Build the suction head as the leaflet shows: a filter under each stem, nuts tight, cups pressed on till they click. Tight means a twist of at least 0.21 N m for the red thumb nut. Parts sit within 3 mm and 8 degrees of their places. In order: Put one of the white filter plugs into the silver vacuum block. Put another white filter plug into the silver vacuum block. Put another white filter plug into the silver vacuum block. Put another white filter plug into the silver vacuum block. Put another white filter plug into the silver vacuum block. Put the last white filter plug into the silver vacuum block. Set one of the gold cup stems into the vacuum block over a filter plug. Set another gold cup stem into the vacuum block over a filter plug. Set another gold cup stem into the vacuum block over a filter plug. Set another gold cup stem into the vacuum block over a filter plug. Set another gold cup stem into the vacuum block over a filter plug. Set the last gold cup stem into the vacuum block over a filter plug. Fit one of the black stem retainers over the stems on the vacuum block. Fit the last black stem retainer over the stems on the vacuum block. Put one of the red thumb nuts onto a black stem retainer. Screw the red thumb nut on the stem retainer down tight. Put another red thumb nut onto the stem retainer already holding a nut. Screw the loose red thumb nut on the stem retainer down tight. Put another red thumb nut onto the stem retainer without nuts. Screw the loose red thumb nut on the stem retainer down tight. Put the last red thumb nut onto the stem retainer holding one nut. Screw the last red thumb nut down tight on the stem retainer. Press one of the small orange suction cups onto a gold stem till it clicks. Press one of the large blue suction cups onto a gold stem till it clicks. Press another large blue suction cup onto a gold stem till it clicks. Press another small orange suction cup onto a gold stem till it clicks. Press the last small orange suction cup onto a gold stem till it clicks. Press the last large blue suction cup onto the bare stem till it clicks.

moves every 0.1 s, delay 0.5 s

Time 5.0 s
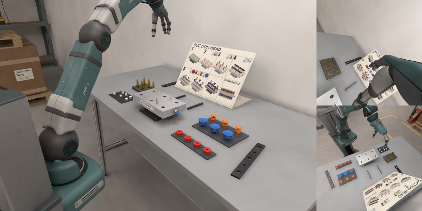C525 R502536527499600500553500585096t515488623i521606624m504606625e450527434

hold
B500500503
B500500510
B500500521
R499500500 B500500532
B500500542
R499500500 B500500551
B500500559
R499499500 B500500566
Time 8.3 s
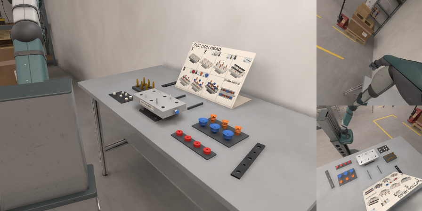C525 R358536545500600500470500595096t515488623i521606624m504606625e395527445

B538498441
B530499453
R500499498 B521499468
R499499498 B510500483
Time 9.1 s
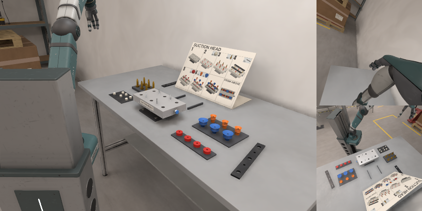C525 R412536585499600500503500600096t515488623i521606624m504606625e413527478

R512499495500502500500
R524498490500505500500
R538498484500507500500
R547498481500509500500
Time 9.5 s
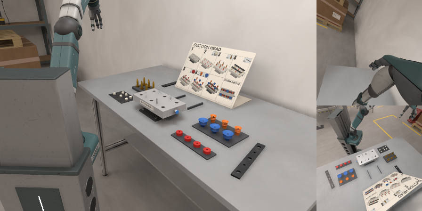C525 R412536586499600500504500600096t515488623i521606624m504606625e413527479

R552497477500510500500
R553497475500510500500
R552498473500510500500
R551498471500511500500
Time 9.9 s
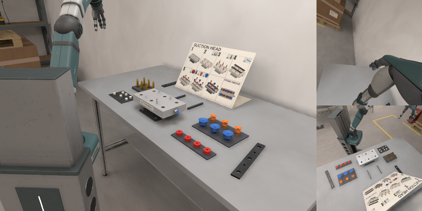C525 R421536582499600500510500599096t515488623i521606624m504606625e415524474

R550498469500511500500
R549498466499511499500
R548499464499511499500
R547499462500511499500
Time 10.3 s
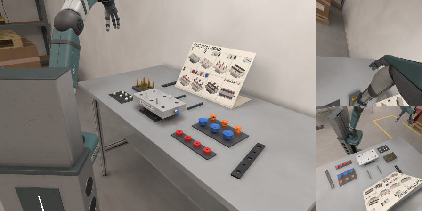C525 R442535572499600500525500597096t515488623i521606624m504606625e420519464

R545499460500511499500
R543499458499512500500
R541499456499512500500
R539500455499512500500
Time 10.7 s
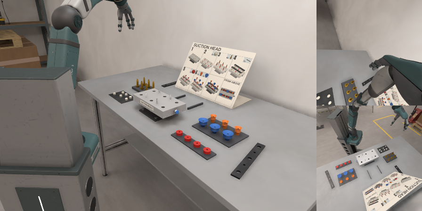C525 R462534558499600500540500592096t515488623i521606624m504606625e422516454

R536500452500512499500
R534500451500512499500
R532500449499512499500
R530500448499512500500
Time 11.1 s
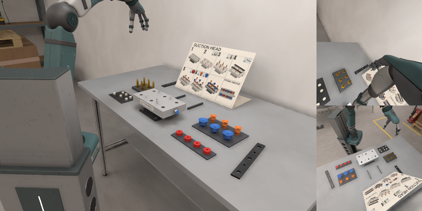C525 R479534542499600500555500583096t515488623i521606624m504606625e421514445

R528501446499513500500
R525501444499513500500
R521502443499513500500
R518502443499513500500
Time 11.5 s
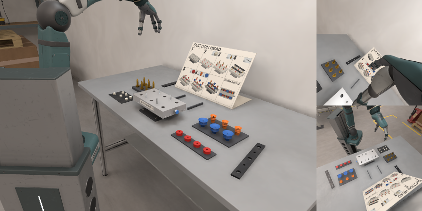C525 R492534522500600501569499573096t515488623i521606624m504606625e418512437

R515502443499514499500
R513502444499513499500
R510502453499511500500
R507502464499508500500
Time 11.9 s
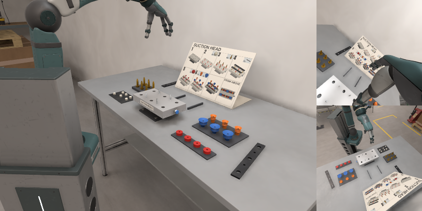C525 R501535500499600500581500558096t515488623i521606624m504606625e412512430

R505501479499505500500
hold
hold
hold
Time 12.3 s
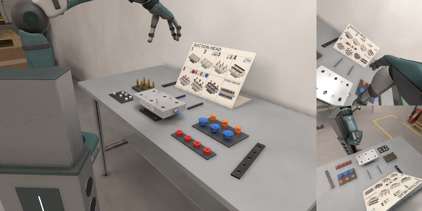C525 R506536479500600501591500542096t515488623i521606624m504606625e405512427

hold
hold
hold
Ri501500500
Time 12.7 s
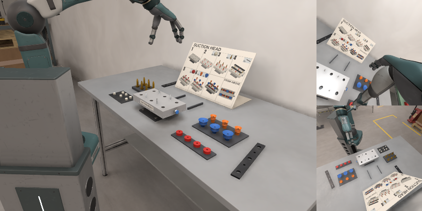C525 R507536474500600500592500538096t515488623i521606624m504606625e404512427

Ri502500500m501500500
Rm502500500
Ri502500500
hold
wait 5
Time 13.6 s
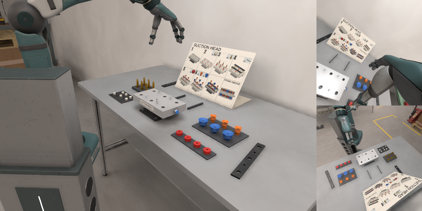C525 R507536474500600500592500539096t515488623i524605624m506606625e404512427

R500501500
Re498496499
Re497493499
Re497490499
Re496486498
Re495485498
Re495485498
Re495485498
Re495485498
Re495485498
Re495485498
Re495485498
Re495485498
Re495485498
Re495485498
Re495485498
Re495485498
Re495485498
Re495485498
Re495485498
Re495485498
Re495485498
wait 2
R497495504500499500500t500506501i500491501m500493500
R493493511500496500500t500511501i500485501m500488500
R486505521500493500500t500515501i500487500m500488500
R480520530500490500500t500513500i500489500m500488500
R476528534500489500500t500512500i500488500m500488500
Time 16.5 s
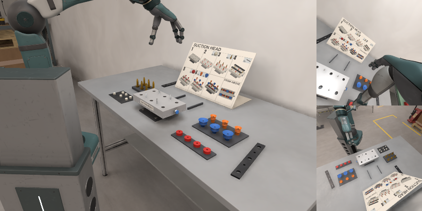C525 R507536474500600500592500539096t515488623i524605624m506606625e404512427

R475531535501489500500t500513500i500488500m500488500
R475534536501489500500t500512500i500488500m500488500
R475534536500489500500t500511500i500488500m500488500
R475534536500489500500t500509500i500493500m500488500
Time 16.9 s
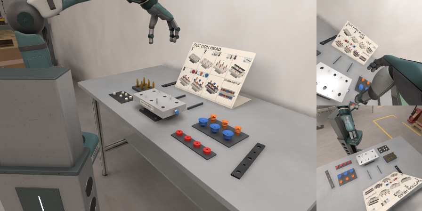C525 R502539481500600499588500547072t515503624i524589625m506592625e403512425

R475535537501489500500t500509500i500494500m501495500
R474535537501489500500t500503500m501495500
R474534536500489501500t500504500
R474534535500489501500t500502499i500498499m500497499
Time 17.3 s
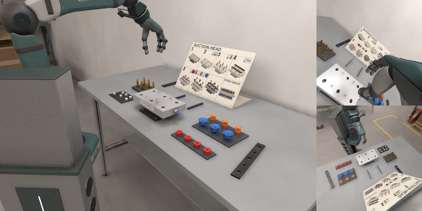C525 R492552495500600499579500561042t515518624i524573626m506576625e401513422

R475535536501490500500t500502500i500499500m500498500
R474535536501490500500
R474535536501490500500
R474535536501490500500
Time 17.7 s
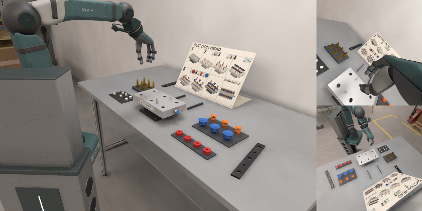C525 R483567509500600499569501573029t515524625i524567626m507569625e404512422

R474535535501491500500
R474535535501491501500
R475535535500491500500
R475536534500492500500
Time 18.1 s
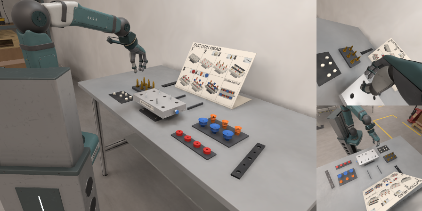C525 R473581523500600499557500582025t515526624i524567626m507567625e409512427

R475536534501492500500
R476537532501493500500
R479537528501494500500
R485532520501496500500
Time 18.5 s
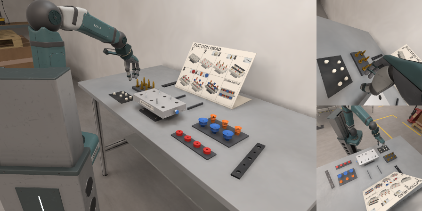C525 R463596537500600499546501589025t515526625i524566626m507567625e415512437

R491525511
R495514505
R498506502500500500500
hold
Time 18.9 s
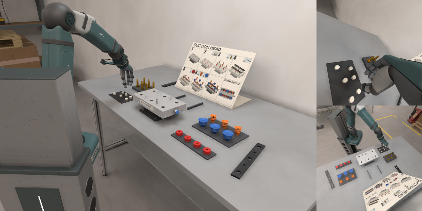C525 R455611550500600499536501593025t515526625i524566626m507567625e420515451

hold
hold
R500506499
R501512499
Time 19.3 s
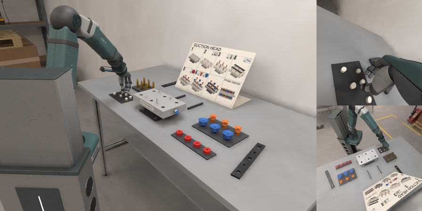C525 R452618553500600500534500594025t515526625i524566626m507567625e421516456

R501512499
R501508500
R500505500
R500505500
hold
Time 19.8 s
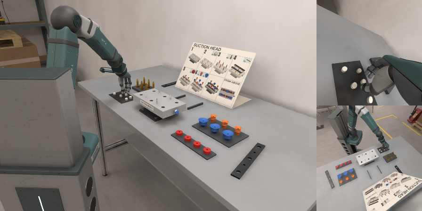C525 R452621553500600500534500594025t515526625i524566626m507567625e421517457

R500503500
hold
Ri500501500
hold
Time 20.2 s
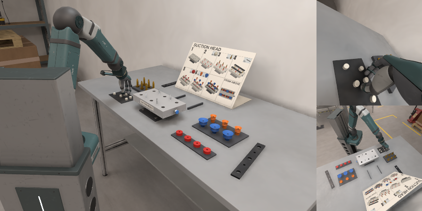C525 R453623553500600500534500594025t515526624i524566626m507567625e422517459

R500501500
R500499500
hold
R500499500
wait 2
Rt500506500i500495500m500495500
hold
Rt500505500i500494500m500494500
Rt500505500i500494500m500494500
Rt500505500i500494500m500494500
Rt500505500i500494500m500494500
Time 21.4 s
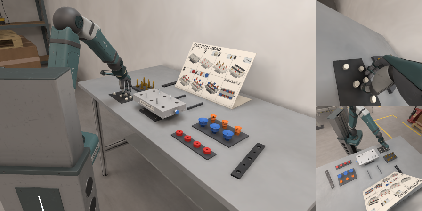C525 R453623553500600500534500594023t515528625i524566626m507566626e422517458

Rt500500499i500494499m499499499
Rt500504498i499498499m499497498
Rt501509497i499498499m499496498
Rt501511497
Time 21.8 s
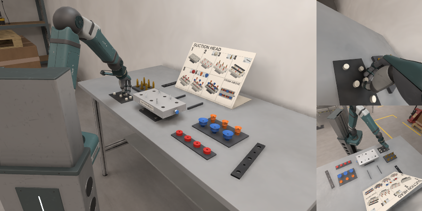C525 R453623553500600500534500594010t515534625i524559626m507559626e422517458

Ri499497499
Rt500508498i499496498m500495498
hold
hold
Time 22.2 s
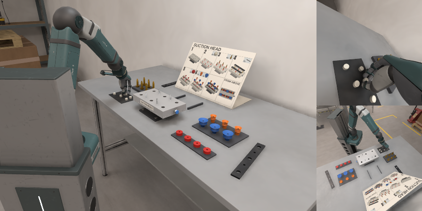C525 R453623553500600500534500594008t515534624i524556626m506557625e422517458

R500491500
R501481499
R506472491500502500500
R512470482500504500500
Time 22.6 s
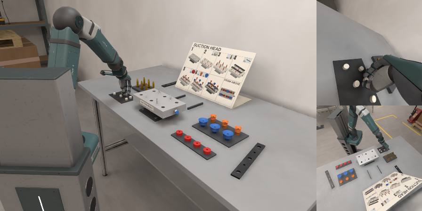C525 R453623553500600500534500594007t515535624i524556625m506557626e422517458

R519471470500507500500
R526473462500509500500
R529477457500511500500t501510497i499496499
R531480455499511500500t501511497i499495499m500494498
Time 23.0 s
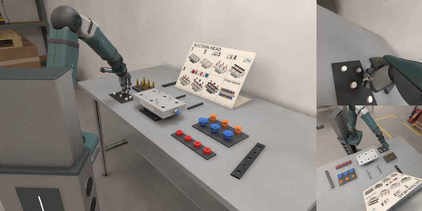C525 R454616552500600500535500594007t515535624i524556625m506557626e421516454

R532481454499512500500m500494497
R533483453499513500500
R533484452499513500500
R534486452499514500500t500511497
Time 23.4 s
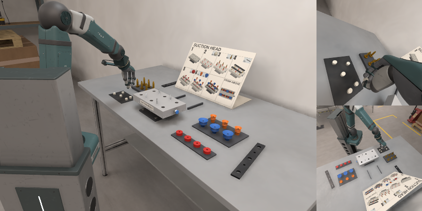C525 R463605537500600501546499589007t515535624i524557625m506557626e416512439

R535490451499515500500
R534496451499515500500
R530508457499513499500
R525519465499510499500
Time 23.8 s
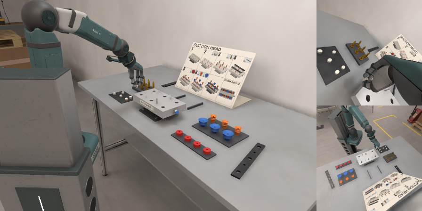C525 R475597519500600501562500579007t515535624i524556626m507557626e410512428

R516524478499506500500
R508521490
R503513496t501510497i499496498m499495498
Rt501508497m500496498
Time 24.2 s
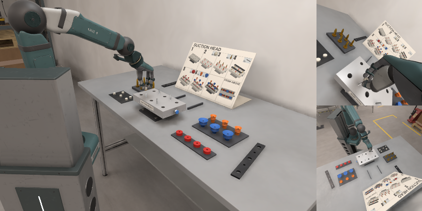C525 R487596500500600501576500565007t515535625i524556626m507557626e405512424

hold
Rt500508498
hold
hold
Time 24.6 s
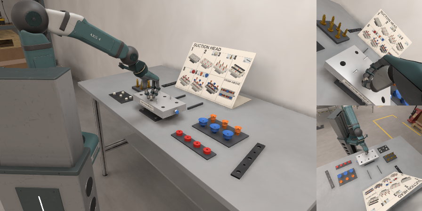C525 R491604495500600500580500560007t515535625i524556626m506557626e407512427

R501500500
R501500500500500500500
R501501500
R501502499
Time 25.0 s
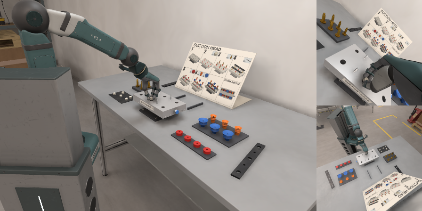C525 R491604495500600500580500560007t515535625i524556625m507557625e407512427

R501503499
R500504500
hold
hold
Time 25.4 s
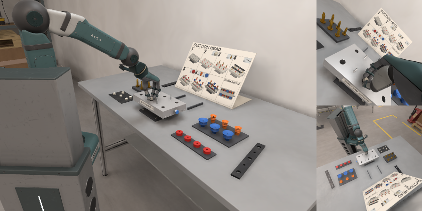C525 R491604495500600500580500560007t515535625i524556625m507557626e408512427

hold
Rt501504499i500498500m500498499
Rt501500500i500500501m500499500
Rt500498500i500502500m500502500
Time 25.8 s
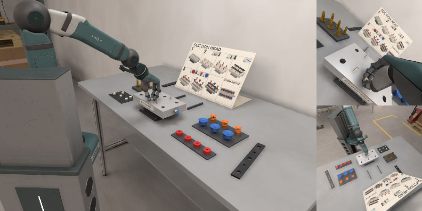C525 R491605495500600500580500560007t515535625i524556625m507557626e408512427

Rt500496500i500504499m500504500
Rt500491500i501512500m500510500
Rt500490500i500510500m500510500
Ri499506500m499509499
Rt500494499i499501500
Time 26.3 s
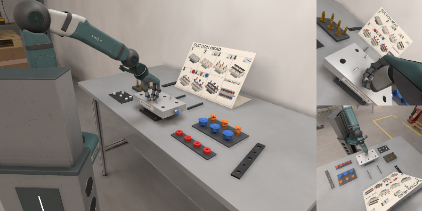C525 R491605495500600500580500560009t515534625i524557626m507558626e408512427

Rm499501500
Rt501500500m500497501
Rt501505500i500499500m500499500
Rt501510499i500497499m500499499
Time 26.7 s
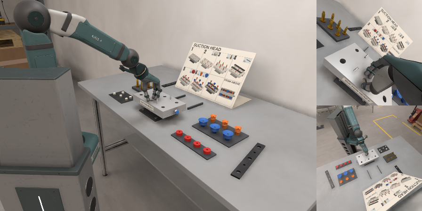C525 R491605495500600500580500560026t515526625i525567625m507568625e408512427

Rt501512498i499495499m500498499
Rm500497499
Rt500506499
R500495500t499492502i501504501m500500501
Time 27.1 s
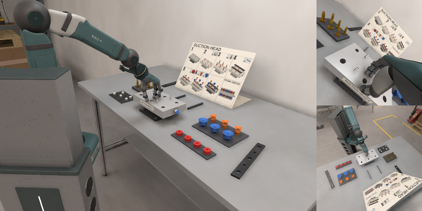C525 R491605495500600500580500560030t515523624i524567625m506569625e408512427

R500486500
R496477504500499500500
R490471513500496500500
R481474524500492500500
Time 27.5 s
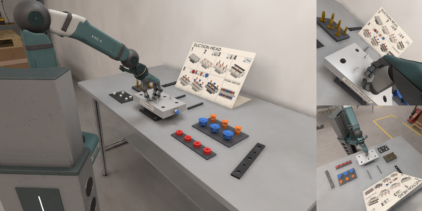C525 R491605495500600500580500560015t516535622i523563624m506567624e408512427

R471486534500488500500
R466499540500486500500
R464507542500485500500
R463511543500486500500
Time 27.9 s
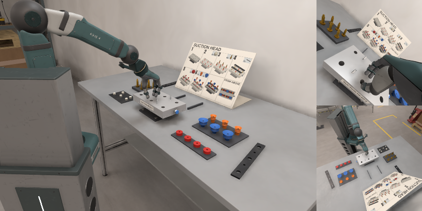C525 R490599496500600500579500561025t515527624i524567625m506567625e405512425

R463514543501486501500
R463516543501487501500
R463517542501487501500
R462518541501487500500
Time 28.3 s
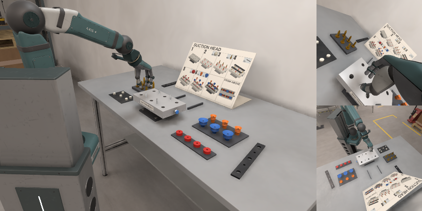C525 R479594509500600499567500574026t515527624i524567625m506567625e407512424

R463520541501488500500
R464523539501489501500
R467527537501490501500
R473528528501493500500
